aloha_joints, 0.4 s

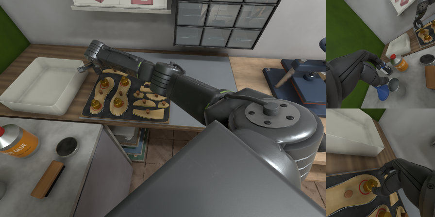R joints 62 15 -52 49 31 -60 35, 720 -158 88, 0 0 -100, 100 -9 0, 36, tips 13 15 104, 20 64 106, 5 64 105, -8 34 56, -18 33 50. L joints 37 122 -49 140 58 -14 49, 400 340 282, 33 -9 -94, -91 24 -34, 30, tips 13 -18 105, 20 -61 106, 6 -61 106, -8 -34 55, -18 -33 50. Torso joints 842. Base. Head -40 56. Camera 108 -44 600, 43 -36 -83, -64 -77 0
[0.639, 2.122, -0.848, 2.449, 1.013, -0.240, 0.848, 0.37, 0.013, -0.018, 0.105, 0.020, -0.061, 0.106, 0.006, -0.061, 0.106, -0.008, -0.034, 0.055, -0.018, -0.033, 0.050, 1.078, 0.253, -0.915, 0.858, 0.533, -1.052, 0.604, 0.45, 0.013, 0.015, 0.104, 0.020, 0.064, 0.106, 0.005, 0.064, 0.105, -0.008, 0.034, 0.056, -0.018, 0.033, 0.050, 0.842, 0.000, 0.000, 0.000, -0.700, 0.978]

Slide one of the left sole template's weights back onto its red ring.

[0.639, 2.123, -0.848, 2.449, 1.013, -0.240, 0.848, 0.38, 0.013, -0.018, 0.105, 0.020, -0.062, 0.105, 0.006, -0.061, 0.106, -0.008, -0.034, 0.055, -0.017, -0.033, 0.050, 1.074, 0.261, -0.914, 0.871, 0.533, -1.055, 0.605, 0.45, 0.013, 0.015, 0.105, 0.020, 0.064, 0.106, 0.005, 0.064, 0.105, -0.008, 0.034, 0.056, -0.018, 0.033, 0.050, 0.842, 0.000, 0.000, 0.000, -0.697, 0.978]
